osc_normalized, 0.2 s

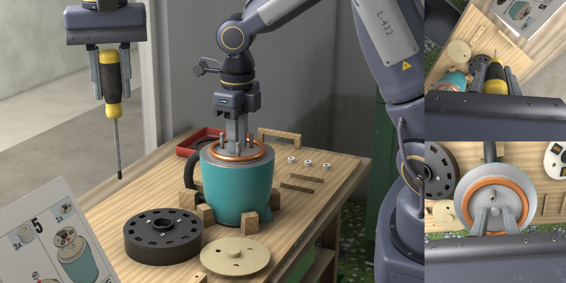R 487 -9 170, 0 1 -100, -2 -100 -1, 25. L 518 336 379, -1 0 -100, 82 57 -1, 29. Base. Camera -36 1041 652, 45 -81 -38, -88 -48 -2

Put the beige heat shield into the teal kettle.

[-0.007, 0.010, 0.136, 0.000, 0.000, 0.000, 0.29, 0.000, 0.000, 0.000, 0.000, 0.000, 0.000, 1.00, 0.000, 0.000, 0.000]
